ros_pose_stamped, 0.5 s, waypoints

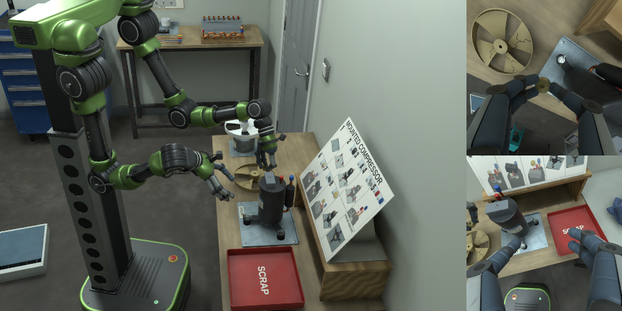R 519 -222 1101, 71 7 -71, 9 -100 0, 75, tips 0 -47 145, 12 46 147, -12 46 147. L 612 39 1000, -1 1 -100, 64 -77 -2, 14, tips 0 15 143, 12 -16 146, -12 -15 145. Base. Camera 726 -1291 2017, -14 80 -59, 98 18 1
right_pose: {position: {x: 0.5187, y: -0.2224, z: 1.1008}, orientation: {x: -0.922, y: -0.042, z: -0.383, w: 0.018}}
right_gripper: {position: 0.0753}
right_thumb: {thumb_x: 0.0000, thumb_y: -0.0466, thumb_z: 0.1453}
right_index: {index_x: 0.0115, index_y: 0.0457, index_z: 0.1467}
right_middle: {middle_x: -0.0115, middle_y: 0.0458, middle_z: 0.1465}
left_pose: {position: {x: 0.6121, y: 0.0395, z: 0.9998}, orientation: {x: -0.940, y: -0.342, z: 0.004, w: 0.009}}
left_gripper: {position: 0.0136}
left_thumb: {thumb_x: 0.0000, thumb_y: 0.0151, thumb_z: 0.1431}
left_index: {index_x: 0.0115, index_y: -0.0163, index_z: 0.1457}
left_middle: {middle_x: -0.0115, middle_y: -0.0150, middle_z: 0.1455}
base: {forward: 0.0000, left: 0.0000, turn_left: 0.000}

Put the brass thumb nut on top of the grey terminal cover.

right_pose: {position: {x: 0.5188, y: -0.2228, z: 1.1007}, orientation: {x: -0.922, y: -0.042, z: -0.383, w: 0.019}}
right_gripper: {position: 0.0760}
right_thumb: {thumb_x: 0.0000, thumb_y: -0.0461, thumb_z: 0.1453}
right_index: {index_x: 0.0115, index_y: 0.0455, index_z: 0.1466}
right_middle: {middle_x: -0.0115, middle_y: 0.0456, middle_z: 0.1465}
left_pose: {position: {x: 0.6130, y: -0.0564, z: 1.0797}, orientation: {x: -0.938, y: -0.347, z: 0.007, w: 0.010}}
left_gripper: {position: 0.0000}
left_thumb: {thumb_x: 0.0000, thumb_y: 0.0050, thumb_z: 0.1391}
left_index: {index_x: 0.0115, index_y: -0.0063, index_z: 0.1423}
left_middle: {middle_x: -0.0115, middle_y: -0.0069, middle_z: 0.1426}
base: {forward: -0.0007, left: -0.0004, turn_left: -0.001}
